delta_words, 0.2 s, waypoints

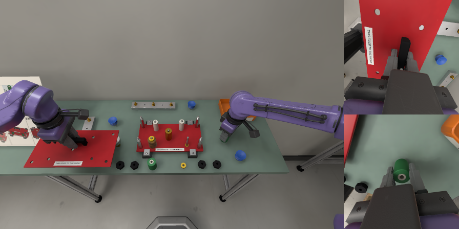R 236 601 358, 0 100 0, 70 0 71, 33. L -339 486 265, 0 100 0, -1 0 100, 20. Base. Head 0 52. Camera 638, 0 78 62, 100 0 0

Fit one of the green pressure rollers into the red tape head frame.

R up 1 close 10 L up 2 tipaway 0 close 20 E499500
